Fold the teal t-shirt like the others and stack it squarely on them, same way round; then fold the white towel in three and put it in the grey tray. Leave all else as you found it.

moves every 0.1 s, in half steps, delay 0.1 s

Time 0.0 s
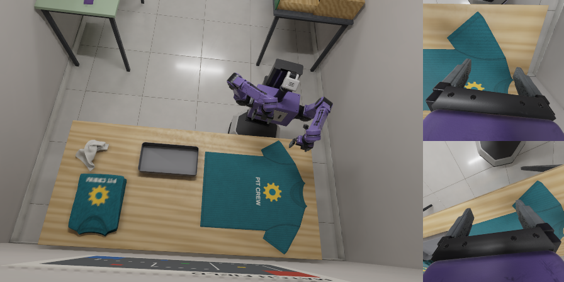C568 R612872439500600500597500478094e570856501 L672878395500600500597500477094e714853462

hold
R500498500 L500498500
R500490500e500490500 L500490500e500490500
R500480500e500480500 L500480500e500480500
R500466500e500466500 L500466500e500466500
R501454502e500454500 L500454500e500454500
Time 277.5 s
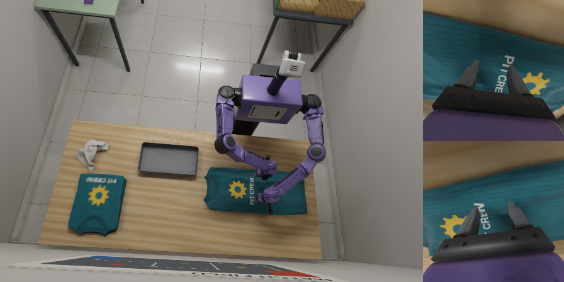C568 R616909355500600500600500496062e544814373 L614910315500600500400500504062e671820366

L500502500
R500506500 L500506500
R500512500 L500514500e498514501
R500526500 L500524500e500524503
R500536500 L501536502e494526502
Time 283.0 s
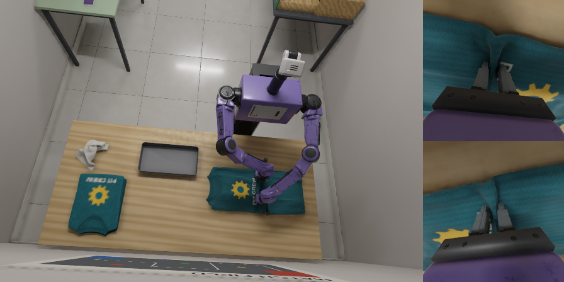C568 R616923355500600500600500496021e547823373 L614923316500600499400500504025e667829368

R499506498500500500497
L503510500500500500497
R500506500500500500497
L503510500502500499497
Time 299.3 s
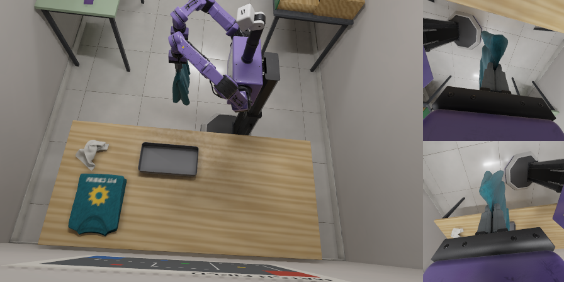C568 R479806519500600500600500498006e511784589 L479807479500600500400500502005e533752419

B579499501
B580499501
B581500502
B581500502
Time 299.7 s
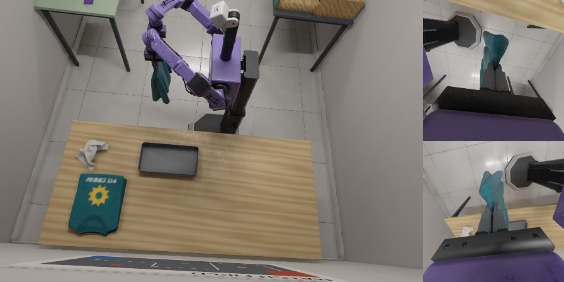C568 R444806521500600500600500497006e480784590 L444807481500600500400500502005e502752420

B581500502
B581500500
B581500501
B579500501
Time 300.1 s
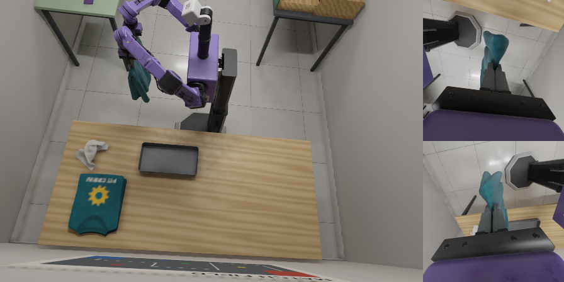C568 R412806522500600500600500498006e447784591 L411807481500600500400500502005e470752421

B577500501
B575500501
B573500501
B569500500
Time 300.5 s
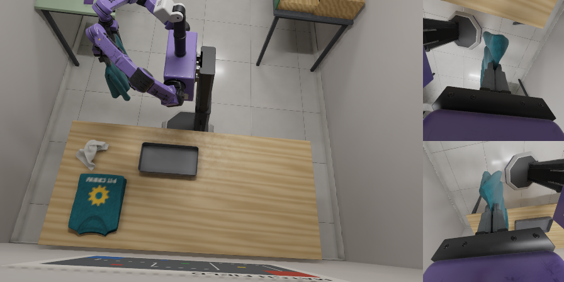C568 R381807523500600500600500498006e416784592 L380807482500600500400500502005e439752422

B566500500
B562500500
B559500501
B554500501
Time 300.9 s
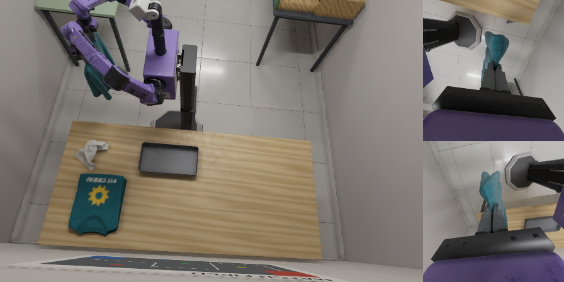C568 R354807523500600500600500498006e389784593 L353807483500600500400500502005e412752423

B549500500
B544500500
B539500500
B534500500
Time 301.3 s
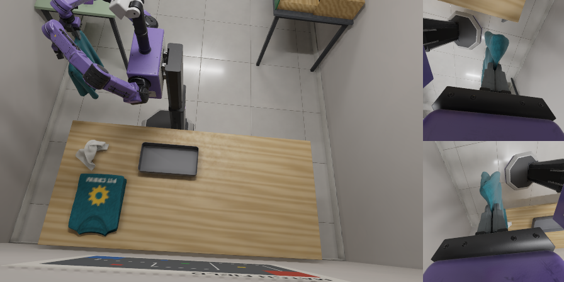C568 R333807524500600500600500498006e369784593 L333807483500600500400500502005e392752423

B528500500
B523500500
L504498499 B517500501
B511500500
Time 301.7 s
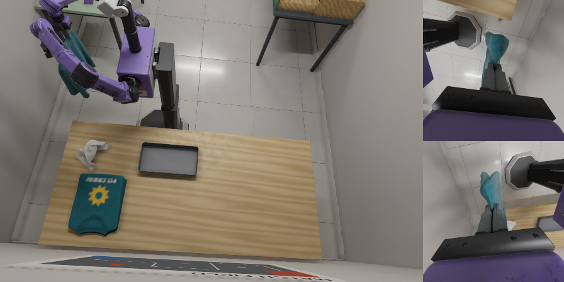C568 R322807524500600500600500498006e357784593 L321807484500600500400500502005e380752424

hold
B502500503
B502500510
B505500518
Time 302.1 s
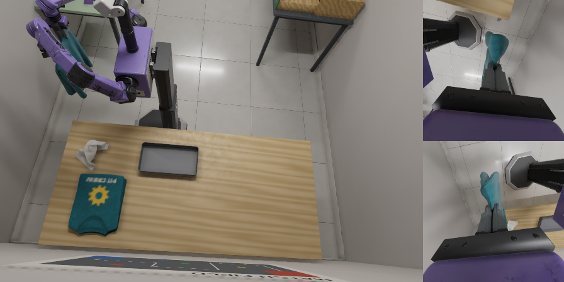C568 R319807524500600500600500498006e354784593 L318807484500600500400500501005e377752424

B507500525
B509500532
B511500539
R500498497 L500500497 B513500546
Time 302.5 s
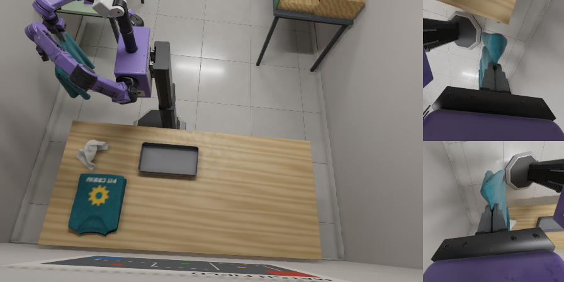C568 R315806517500600500600500504006e346784589 L318807477500600500400500495005e380752421

L503498498 B514500553
B516501560
R500500497 B518501565
R499500496 L499500496 B519501570
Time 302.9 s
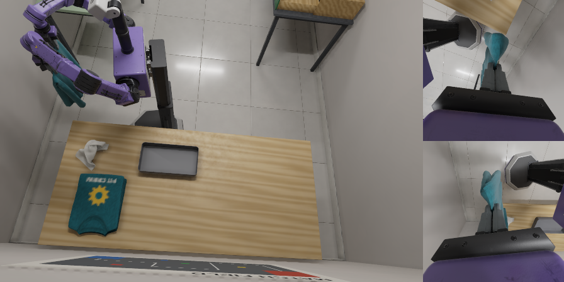C568 R309806501500600500598500518006e329784576 L317807462500600500402500481005e386752414

B520501574
B522501579
B523502583
B524502587
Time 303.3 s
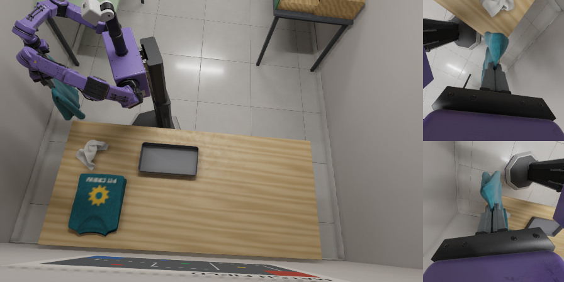C568 R304806476500600500593500538006e308784554 L319807439500600500407500462005e397752407

R500500497500498500500 B524502589
L503500498 B525502590
B525502592
B526502593
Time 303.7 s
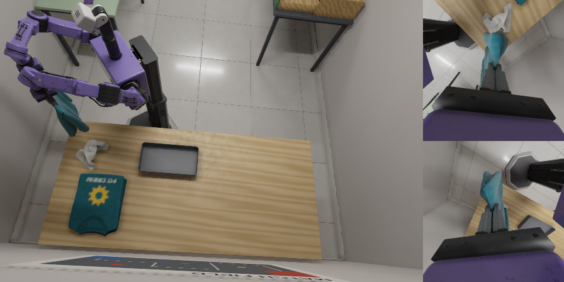C568 R303806450501600500583500556006e290784522 L327807417500600500418500443005e411752401

B526502592
B526502592
B525502591
B524502589
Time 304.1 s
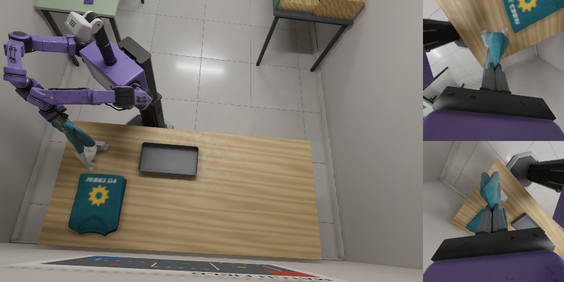C568 R312806415501600500563500578006e279784485 L344807390500600500437500422005e427752399

B523502586
B523502583
R502498503 B522502579
B521502575
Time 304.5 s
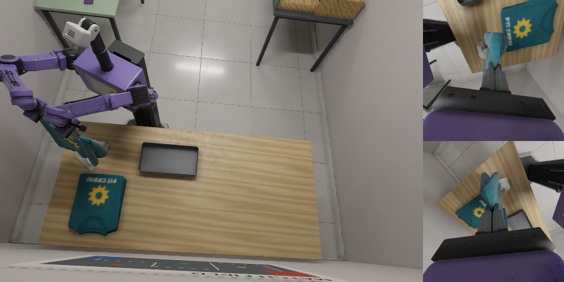C568 R327806389501600500542500591006e278784449 L364807372500600500457500410005e443752401

B519502569
L500498503 B518501564
B516501557
R498498504 B515501552
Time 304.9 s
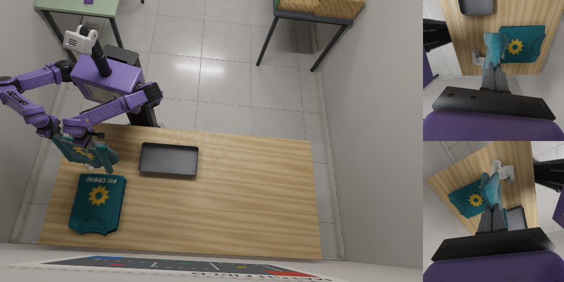C568 R344806371500600500523500597006e283784420 L383807362500600500476500403005e454752406

B513501546
L498498501 B511501539
B509501532
B507501525
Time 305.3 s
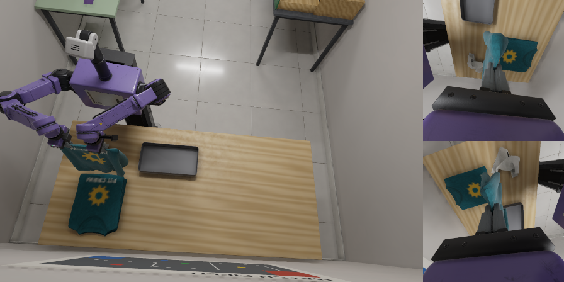C568 R356806360500600500510500599006e290784401 L396807357500600500489500401005e462752410

B505501517
R497500502 L497498502 B502501509
hold
hold
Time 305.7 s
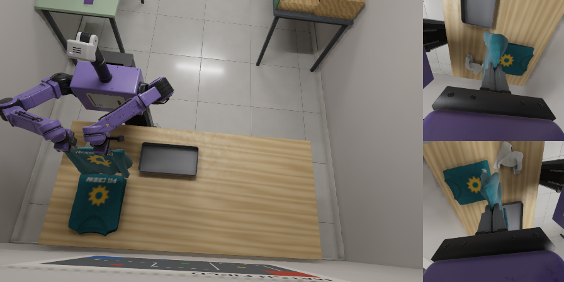C568 R362806357500600500505500600006e293784394 L402807355500600500494500400005e464752411

hold
L500500500
hold
hold
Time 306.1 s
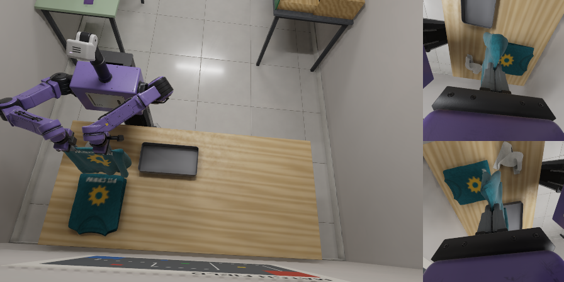C568 R361806357500600500505500600006e293784394 L402807355500600500494500400005e464752412

hold
hold
B500500500
hold
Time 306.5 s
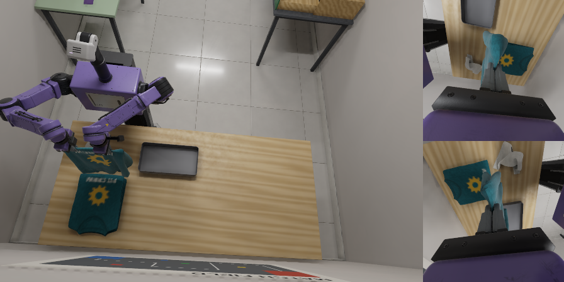C568 R361807357500600500505500600006e293784394 L402807355500600500495500400005e464752411

hold
hold
hold
hold
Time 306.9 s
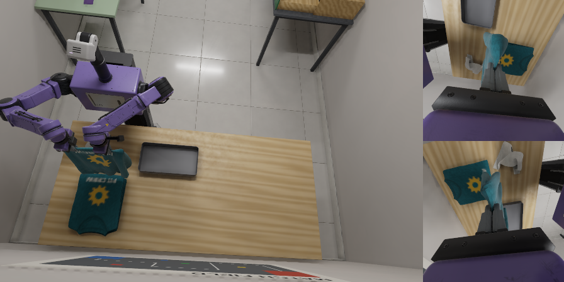C568 R361807357500600500505500600006e293784394 L402807355500600500495500400005e464752411

hold
hold
hold
hold
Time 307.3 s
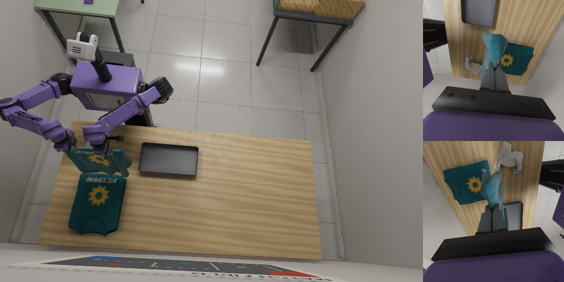C568 R361806357500600500505500600006e293784394 L402807355500600500495500400005e464752411

hold
hold
hold
hold
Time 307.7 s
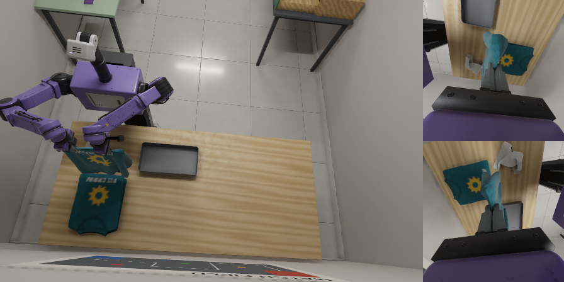C568 R361806357500600500505500600006e293784394 L402807355500600500495500400005e464752411

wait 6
R498500494497500500500 L498500494497500500500
R495500486496500501500e498500501 L495500486496500501500
R490500473493500500500e498496504 L490500473493500500500
R486500461488500501500 L486500461488500501500
R482500449486498501500 L482502449486498501500
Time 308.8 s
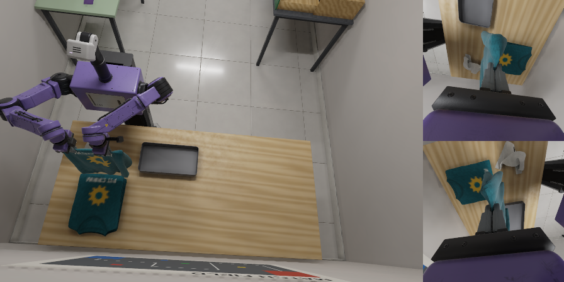C568 R361807356500600499505501600006e293784394 L401807354500600498494498400005e463752411

R479502441483498500500 L480502443483498500500
R478504437481498501500 L480502438481498501500
R480504435481500501500 L478502437480500503500
R480504435481500501500 L480504435480500503500
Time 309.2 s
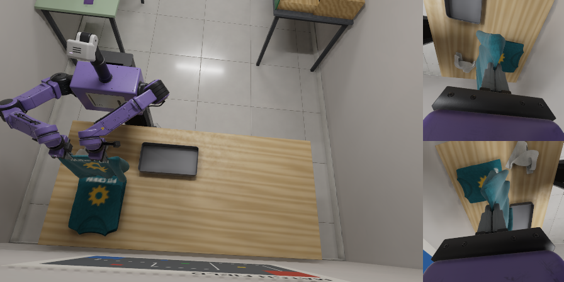C568 R358807346500599489505511599006e293785394 L398807344500599489495489401005e459753408

R480504435481500501500e503534483 L480504435478500501500
R480504435478500501500 L480504435480498500500
R480506435478500501500 L480504435480498500500
R480506435478500501500 L480504435481498501500
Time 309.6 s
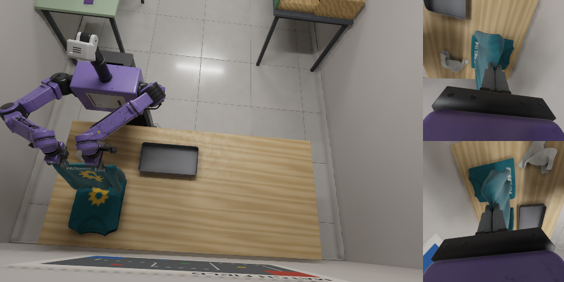C568 R355808336499598480505520598006e293790391 L395808334499598479496479402005e455754405

R481506437480500500500 L480504435480500503500
R481506437481498501500e507536485 L481506437480500503500
R484506437481498501500e507538485 L484506437478500501500
R484506437480498503500e508540484 L484506437478500501500e482516479
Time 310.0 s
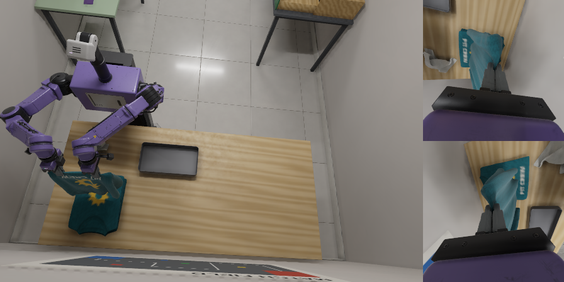C568 R351809326499595470504530595006e294795389 L392809324499595470496470405005e451756402

R484506437478500501500 L484506437478500501500
R484506437478500501500 L484506437480500503500
R486506436478500501500 L486506436478500501500
R486506436478500501500e509534489 L486504436478500501500
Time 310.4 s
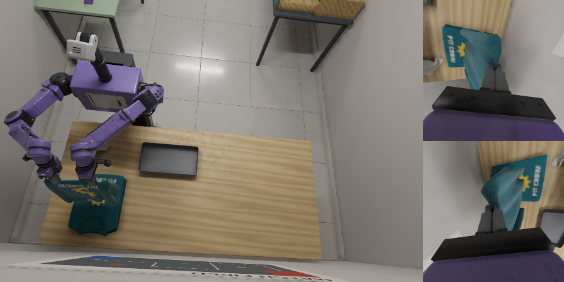C568 R349810316499592460504540592006e295801387 L389810314499592460496460408005e448759398

R487508438476500500500e507536490 L486506436476500500500
R486508436476500500500e506534491 L486506436476500500500
R486508436476500500500e505532494 L486508436474500502500
R486508436476500500500e504526495 L486508436476500500500
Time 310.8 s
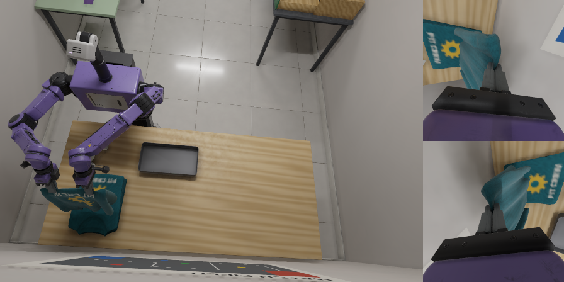C568 R347811306498586450503550586006e297806385 L387811305498586450496449414005e444761395

R488508437476500500500e505530496 L487508435476500500500
R488510437474500502500 L488510437476500500500
R488510437474500502500 L487510438474500502500
R487512438474500502500 L487510438475500503500
